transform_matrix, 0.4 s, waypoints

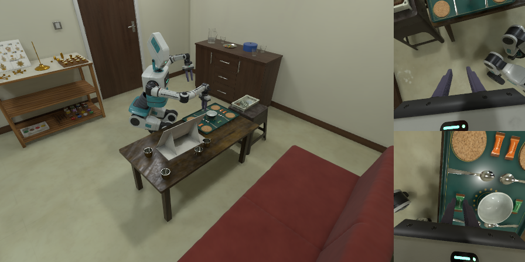R 527 -22 56, 0 0 -100, 76 -65 0, 24. L 335 329 219, 18 -19 -97, -71 -71 0, 45. Base. Camera 633 -2028 1245, -7 80 -59, 99 10 2
right matrix: 0.653 0.757 -0.001 0.527 0.757 -0.653 -0.004 -0.022 -0.003 0.002 -1.000 0.056; gripper: 0.024
left matrix: 0.682 -0.707 0.184 0.335 -0.683 -0.707 -0.186 0.329 0.262 0.001 -0.965 0.219; gripper: 0.045
base: 0.000 0.000 0.000

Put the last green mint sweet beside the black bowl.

right matrix: 0.653 0.758 0.002 0.527 0.758 -0.653 -0.001 -0.022 0.000 0.002 -1.000 0.018; gripper: 0.000
left matrix: 0.682 -0.708 0.184 0.335 -0.683 -0.707 -0.186 0.329 0.262 0.001 -0.965 0.218
